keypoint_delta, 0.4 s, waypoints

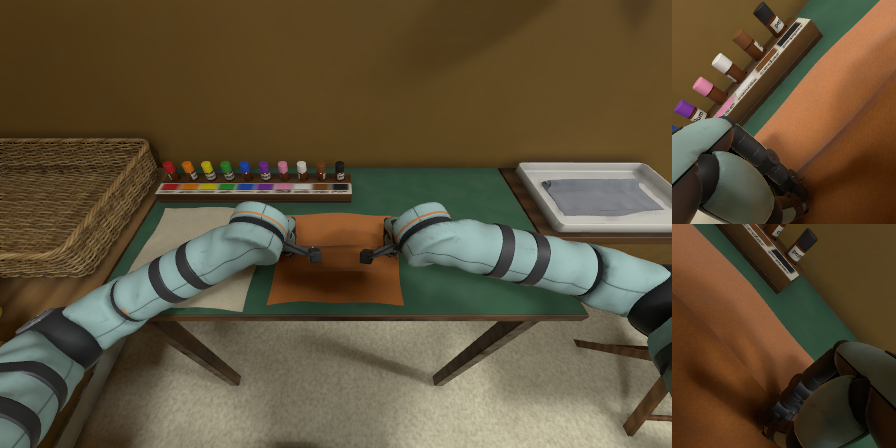R 109 460 324, 0 100 1, 0 -1 100, 0, tips 11 32 102, 17 35 103, 4 47 103. L -95 459 325, 0 100 1, 1 1 -100, 0, tips 12 -31 103, 18 -36 103, 4 -50 103. Base. Head 0 34. Camera 470, 0 76 65, 100 0 0

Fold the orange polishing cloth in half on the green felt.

R500497502501499499501499499t504513494i499491495m500497499 L499497503500499495500499504t503485494i498510494m500501500 B500500500
